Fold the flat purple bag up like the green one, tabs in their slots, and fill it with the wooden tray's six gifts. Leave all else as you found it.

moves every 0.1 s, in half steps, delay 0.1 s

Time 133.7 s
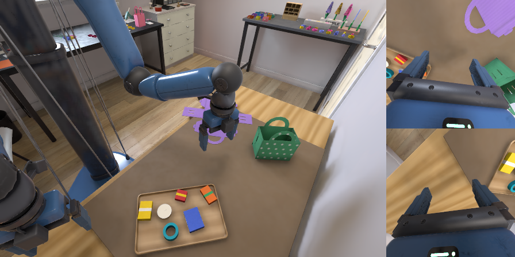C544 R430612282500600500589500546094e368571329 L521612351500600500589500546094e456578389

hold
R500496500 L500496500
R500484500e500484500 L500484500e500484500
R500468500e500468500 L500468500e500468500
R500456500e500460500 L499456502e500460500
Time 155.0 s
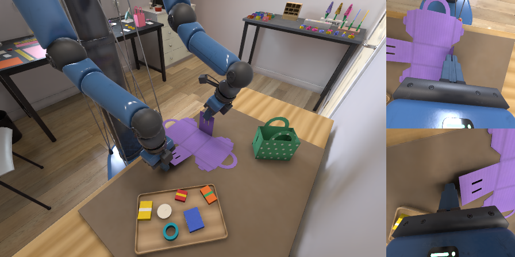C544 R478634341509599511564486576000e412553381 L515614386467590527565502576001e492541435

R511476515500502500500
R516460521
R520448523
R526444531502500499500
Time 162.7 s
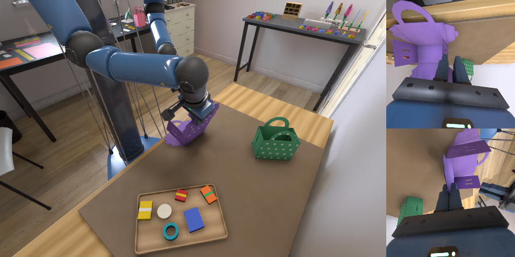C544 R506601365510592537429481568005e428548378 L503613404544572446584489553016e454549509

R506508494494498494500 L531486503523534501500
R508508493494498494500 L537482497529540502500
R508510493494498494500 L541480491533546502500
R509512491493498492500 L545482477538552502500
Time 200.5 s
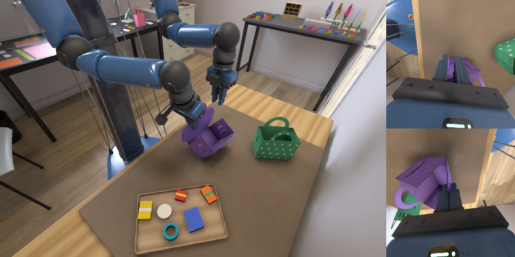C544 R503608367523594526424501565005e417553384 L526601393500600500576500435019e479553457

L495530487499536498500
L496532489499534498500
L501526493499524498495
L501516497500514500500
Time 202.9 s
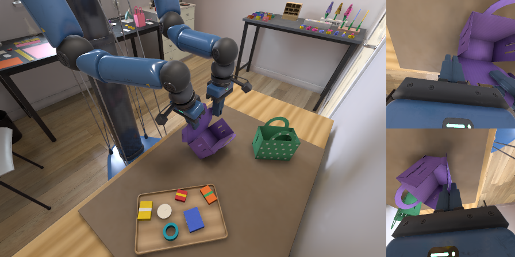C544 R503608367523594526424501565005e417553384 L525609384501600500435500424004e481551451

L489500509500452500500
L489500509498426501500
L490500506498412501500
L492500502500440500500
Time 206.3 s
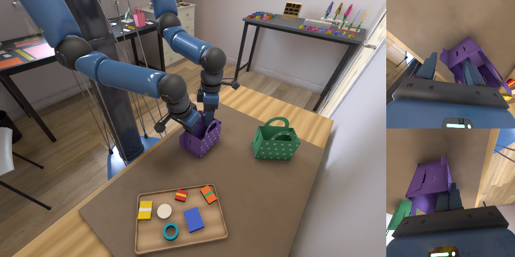C544 R501618369522594526424500565005e415553385 L517615384500600501502501400060e477552454

L514500492500500500480
L513500495498504501500
L510500497498514501470
L500500496500544500500
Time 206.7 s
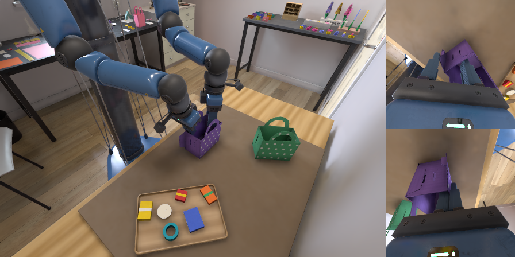C544 R501618369522594526424500565005e415553385 L520615383500600500500500400042e479551451

L496500497500576500490
L496500497500590500491
L499500498500584500475
L501500497500552500500
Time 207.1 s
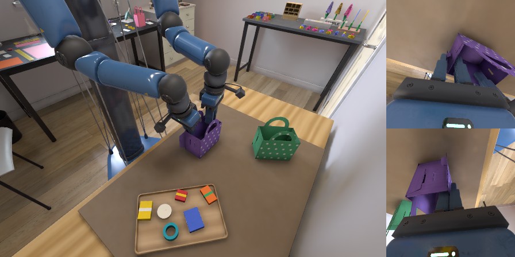C544 R501618369522594526424500565005e415553385 L519615382500600500447500415015e479551451

L501500497500518500500
L502500499500502500500
L502500499500498500514
hold
hold
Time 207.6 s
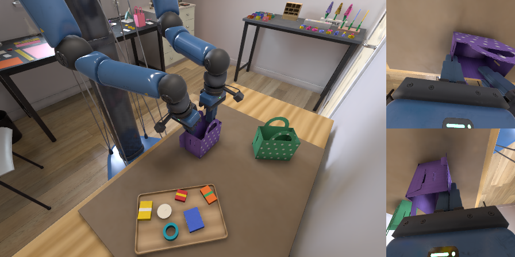C544 R501618369522594526424500565005e415553385 L519615382500600500434500425002e479551451

hold
hold
hold
L500496500
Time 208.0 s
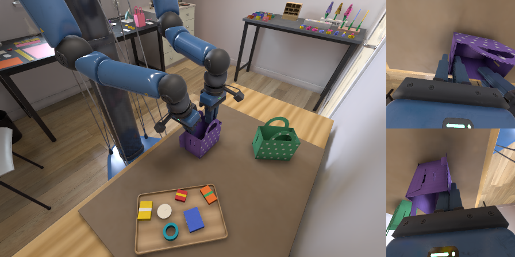C544 R501618369522594526424500565005e415553385 L519615382500600500435500424016e479551451

L500474500
L500452500499496503500
L497456504499470507500
L494474506499442514503
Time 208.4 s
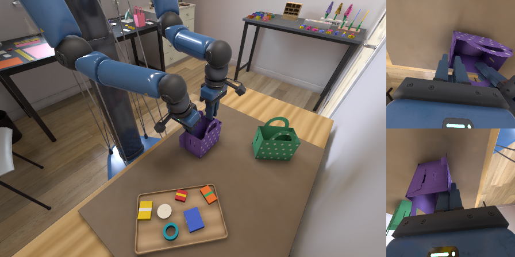C544 R501618369522594526424500565005e415553385 L519608382499600500438499421016e479551451

L491488509499424519500
L492496511501414522505
L493498508499410523500
L493498508498410522504
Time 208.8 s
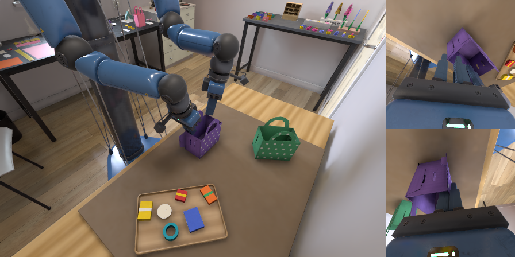C544 R501618369522594526424500565005e415553385 L517606384485599494493493400021e480551453

L495498507498412522500
L495498507498414522500
L497498506500420521500
L498498505500432516500
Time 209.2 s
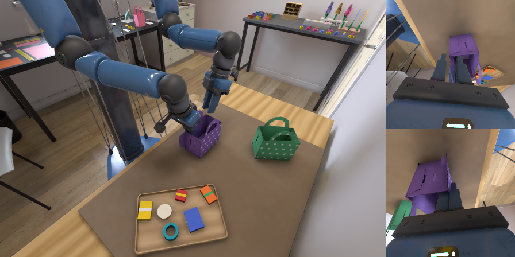C544 R501618369522594526424500565005e415553385 L516605386478595480557496418022e479553458

L498498501499460510500
L500500500500486504500
hold
hold
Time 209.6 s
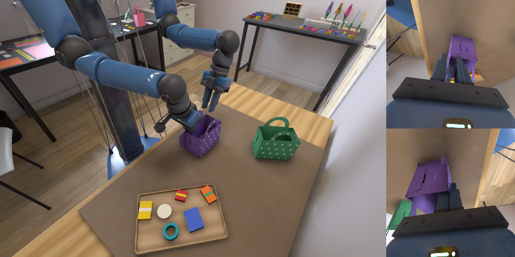C544 R501618369522594526424500565005e415553385 L516605386477594474576501435022e477554462

L483512482500502500497
L469522465499502498494
L473534467
L484544479500500500494
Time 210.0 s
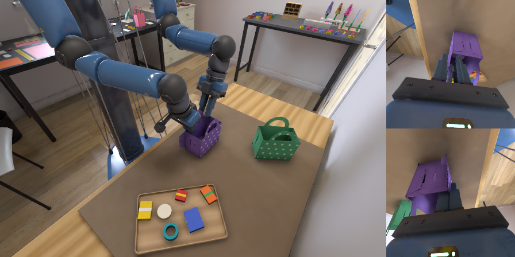C544 R501618369522594526424500565005e415553385 L512608382478594474576500434016e477554461

L489544485
L491536489
L494524494
L496512497500500500492
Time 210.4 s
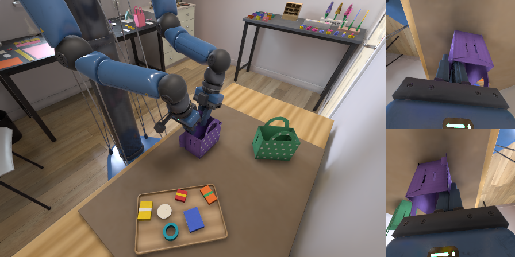C544 R501618369522594526424500565005e415553385 L509617379477594475576501434014e477553459

L499504498
R498506501501500502510
hold
hold
hold
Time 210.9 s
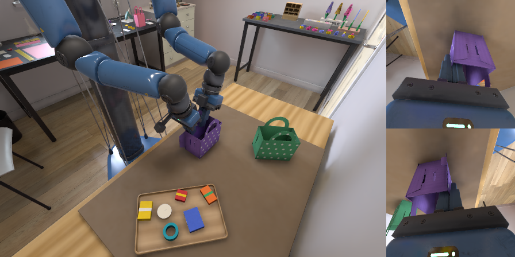C544 R501618369522594526424500565005e415553385 L509618379477594474576500435005e477553459

R499504503500500500500
hold
R499494498
R494472490
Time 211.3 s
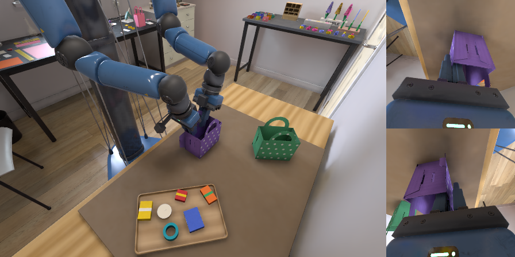C544 R501618370522594526424500565015e415553385 L509618378477594474576500435005e477553459

R485446481500500500505
R477440471
R473450467499494503520
R478472473489466504500
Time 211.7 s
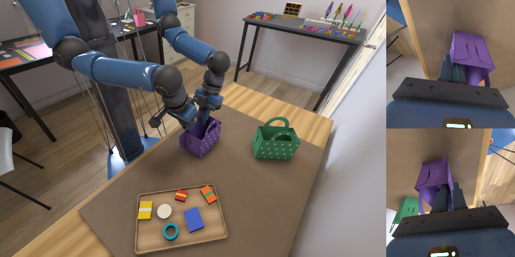C544 R498609366522594526424500565015e413554385 L509618378477594474576500435005e477553459

R489492483474438507530
R496504493469424510500
R503506496468422509512
R503506496470428508500
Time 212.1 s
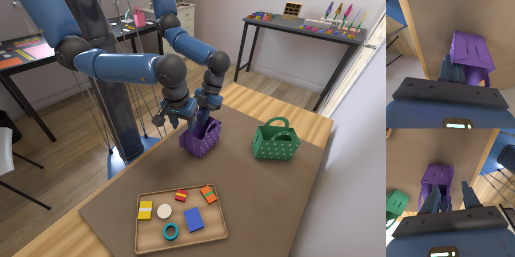C544 R495606362509598517405503530049e417553384 L509618378477594474576500435005e477553459

R503504496474440507500
R502502499487466505500
R500500500497490502500
hold
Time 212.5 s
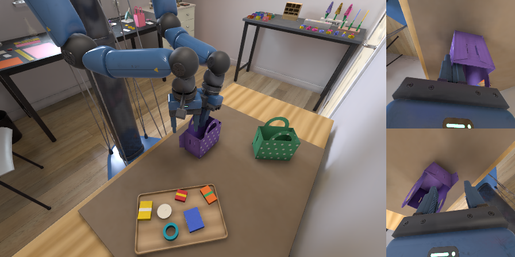C544 R495607361500600502401500488060e420552386 L509618378477594474576500434005e477553459

hold
R500518500
R500534500
R500540500
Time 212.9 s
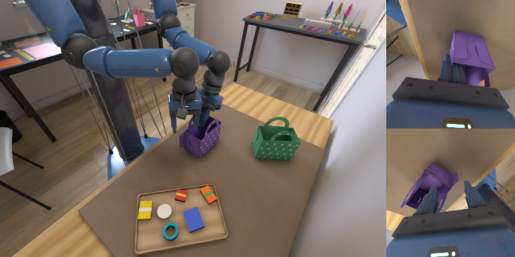C544 R495608361499600501401500487060e420552386 L509618378477594474576500434005e477553459

R500536500
R509522500
R517508497498500501490
R516500491
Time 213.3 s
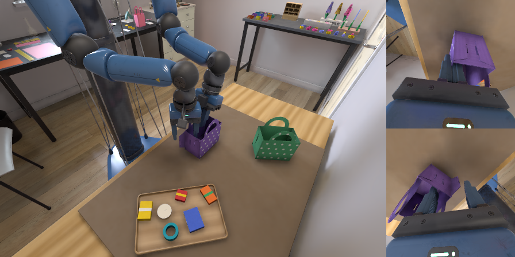C544 R496616361499600501401499487060e420552385 L509618378477594474576500434005e477553459

R510498485500500500480
R507500487501498497500
R507500492501488497473
R504498500500456500500
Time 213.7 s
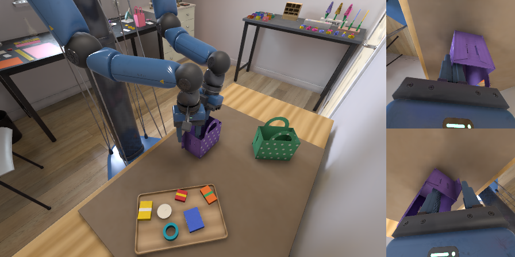C544 R498616358499600501401499487042e423551384 L509618378477594474576501435005e477553459

R499498503500424500493
R502500503500410500492
R504500503500416500477
R503500501502448499500
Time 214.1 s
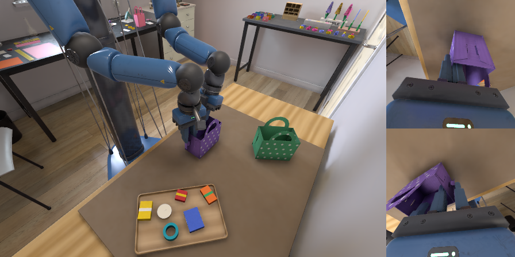C544 R499616359499600501419500442022e424550384 L509618378477594474576501435005e477553459

R501500502502482499500
R502498499499498498500
R502498499499502498514
hold
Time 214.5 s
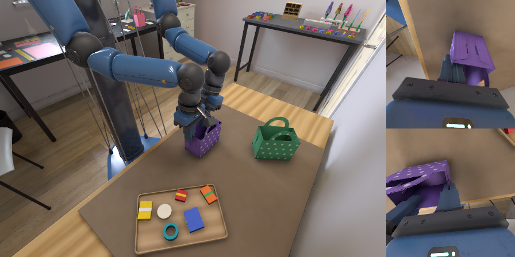C544 R499616359499600501435500424002e424550384 L509618378477594474576500434005e477553458

hold
hold
hold
hold
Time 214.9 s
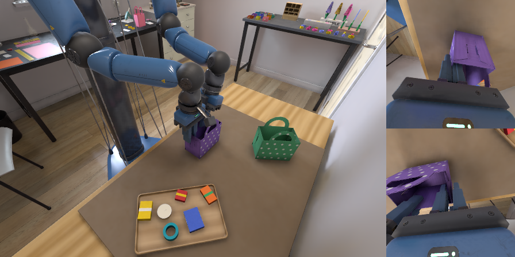C544 R499615359499600501434500424016e424550384 L509618378477594474576500434005e477553459

R498496501 L498502501500500500511
R500470500
R497446495
R488448470500508500500
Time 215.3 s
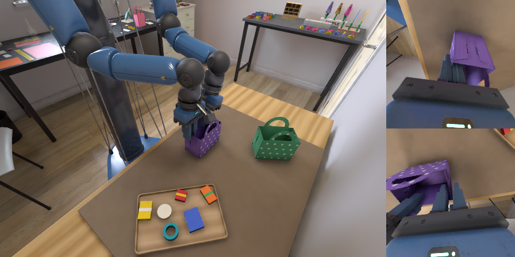C544 R499611359500600501434500425016e424551384 L509618378478594474576500434005e477553459

R478464444501516502500
R475476434501518502500
R476484440500516500500
R485492465
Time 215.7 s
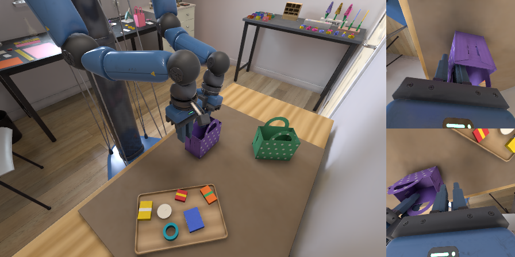C544 R494604347499600501426500432016e423550381 L509618378477594474576500434016e477553459

R494498490
hold
hold
R501500502500502500500
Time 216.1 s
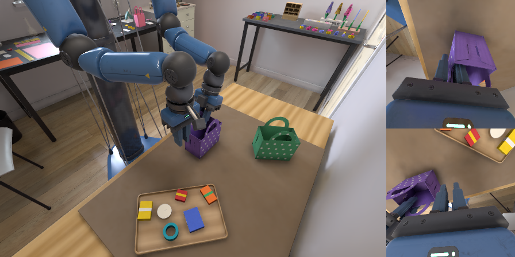C544 R493603344500600501425500434016e422550380 L509618378477594474576500434016e477553459

R501498497500506500503 L501496502
R503492489496528493500 L507472508
R504486479495558487507 L516446516
R508482473497580479500 L524436526503500501500
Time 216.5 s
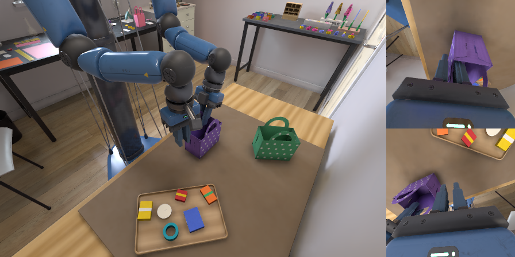C544 R494602342503600499415502447016e422551380 L510614380477594474576500435016e477553459

R510482469499590473511 L529436536501496502500
R509484467502594471500 L539432545498478501500
R510486465508594468504 L544428554497456499500
R510488465508594466500 L545420560496440500500
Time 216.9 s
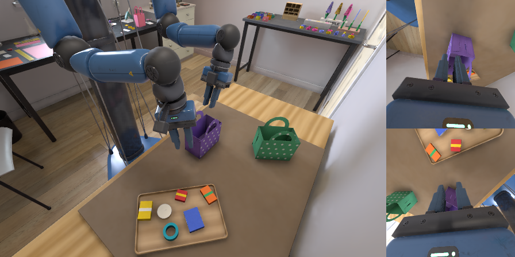C544 R496598335520598492403521512031e417552381 L518599388480594471583500444016e476554463

R509488463507592464504 L545416560494432501500
R506488462509592463500 L545414560494432501500
R508488461511592462505 L544418558496434500500
R508488461510592465500 L538434548497444502500
